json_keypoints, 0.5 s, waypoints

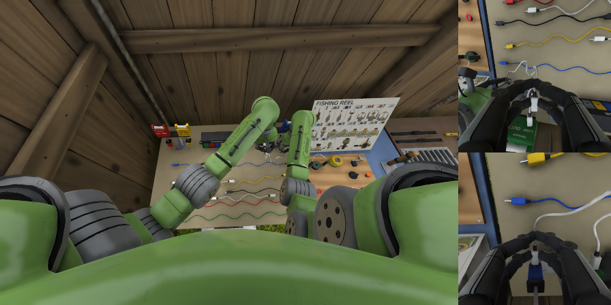R 488 -324 55, 1 0 -100, -1 100 0, 0, tips 19 -3 145, 18 5 147, -18 11 146, -18 -10 145. L 432 -182 187, 0 -21 -98, 0 98 -21, 0, tips 18 3 146, 18 -5 147, -18 -11 146, -18 11 145. Base. Camera 96 -4 816, 45 -2 -90, -4 -100 0
{"right": {"points": [487.3, -324.4, 175.2, 488.6, -334.1, 55.2, 488.4, -314.1, 55.3], "thumb": [18.9, -2.8, 145.5], "index": [18.4, 5.4, 147.0], "middle": [-18.4, 11.1, 145.6], "ring": [-18.4, -10.5, 145.5]}, "left": {"points": [431.4, -157.5, 304.9, 431.9, -172.5, 185.4, 431.9, -192.1, 189.5], "thumb": [18.4, 2.9, 146.2], "index": [18.4, -5.4, 146.5], "middle": [-18.4, -10.6, 145.5], "ring": [-18.4, 10.9, 145.3]}, "base": [0.0, 0.0, 0.000]}

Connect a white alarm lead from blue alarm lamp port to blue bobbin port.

{"right": {"points": [499.4, -324.3, 177.4, 500.8, -334.0, 57.3, 500.6, -314.0, 57.4], "thumb": [18.6, 34.8, 114.8], "index": [18.4, -46.3, 94.4], "middle": [-18.4, -39.7, 100.1], "ring": [-18.4, 39.9, 99.9]}, "left": {"points": [431.2, -157.4, 305.0, 431.7, -172.3, 185.5, 431.7, -192.1, 189.7], "thumb": [18.5, -35.3, 114.2], "index": [18.4, 45.7, 95.5], "middle": [-18.4, 39.3, 100.5], "ring": [-18.4, -38.1, 101.4]}, "base": [-0.1, 0.0, 0.000]}
